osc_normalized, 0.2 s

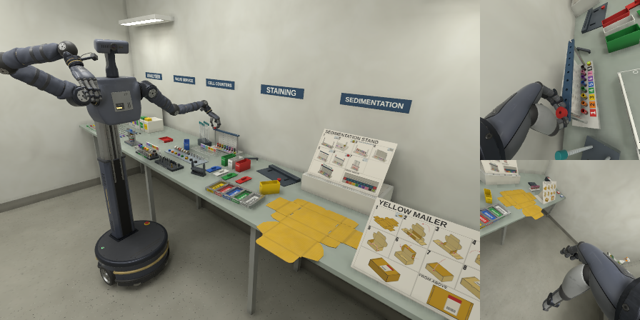R 425 -332 600, 0 0 -100, 100 0 0, 96, tips 15 -12 123, 21 106 124, 4 106 125, -13 107 122, -28 104 102. L 156 828 200, 0 0 -100, -93 -37 0, 18, tips 15 -30 124, 23 -62 125, 7 -64 125, -10 -43 56, -22 -41 51. Base. Camera 1650 -938 777, -53 77 -36, 82 57 2

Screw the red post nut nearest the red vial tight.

[0.000, 0.000, 0.000, 0.000, 0.000, 0.000, -1.00, 0.000, 0.000, 0.000, 0.000, 0.000, 0.000, 0.000, 0.000, 0.000, 0.000, 0.000, 0.000, 0.000, 0.000, 0.000, 0.003, 0.002, 0.004, -0.001, 0.000, 0.173, 0.58, 0.004, 0.050, 0.011, 0.003, -0.027, 0.004, 0.004, -0.034, 0.008, 0.000, 0.000, 0.000, 0.000, 0.000, 0.000, 0.000, 0.000, 0.000]
